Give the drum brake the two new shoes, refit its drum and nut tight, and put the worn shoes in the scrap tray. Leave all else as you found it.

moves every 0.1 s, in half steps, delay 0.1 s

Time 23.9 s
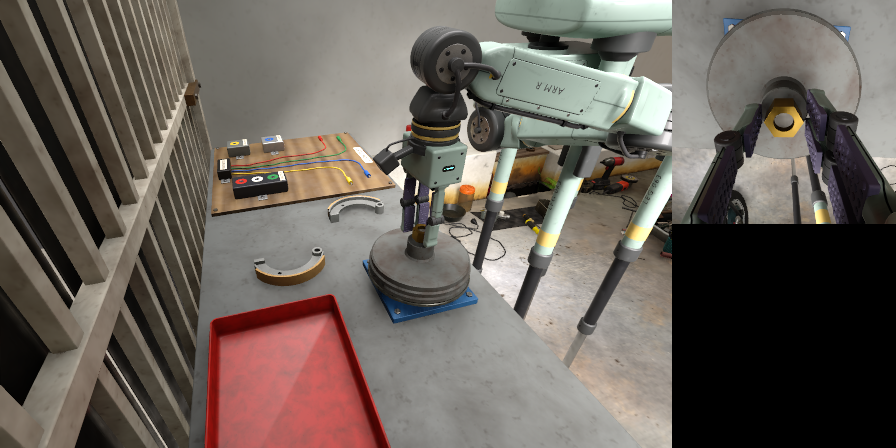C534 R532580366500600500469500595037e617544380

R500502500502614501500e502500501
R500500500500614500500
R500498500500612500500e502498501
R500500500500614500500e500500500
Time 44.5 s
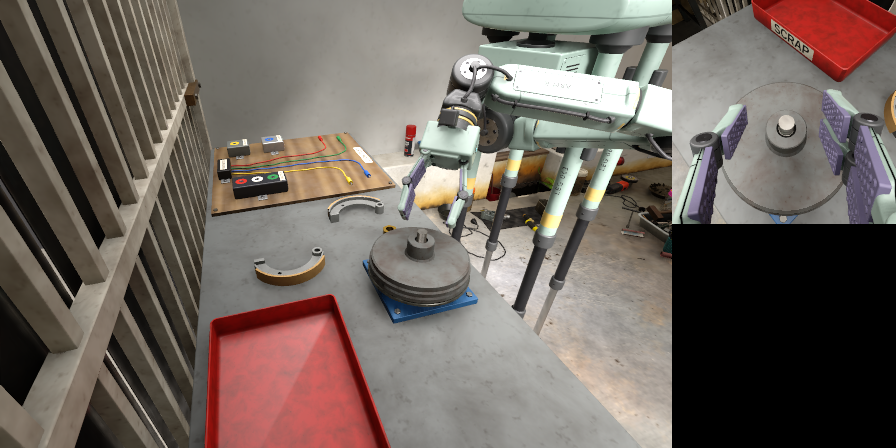C534 R534575368461563432413500549061e643550388

R493536495494514504500
R498538499
R500538500500502500500
R500524500
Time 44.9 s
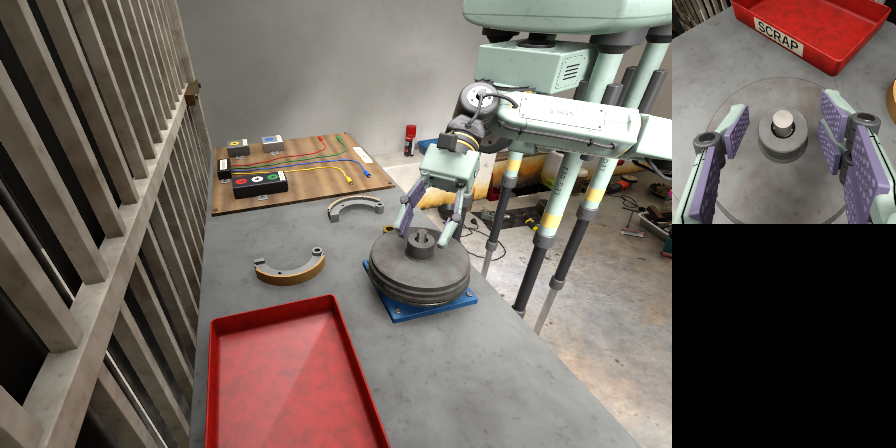C534 R532583367454559434418500557059e648560389

hold
hold
R502500501500500500460
R500500500500500500460
R500500500500500500460
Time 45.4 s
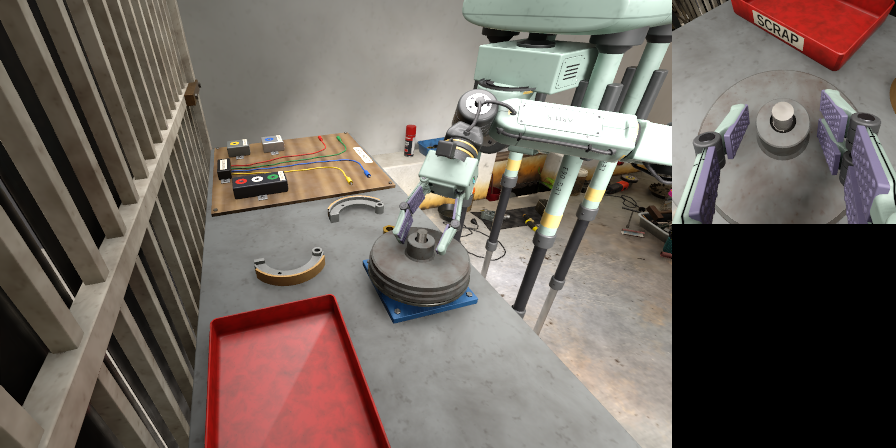C534 R532585367454559434418500557059e648561389

R500500500500500500460
R500500500500500500460
R500500500500500500490
R500500500500500500490
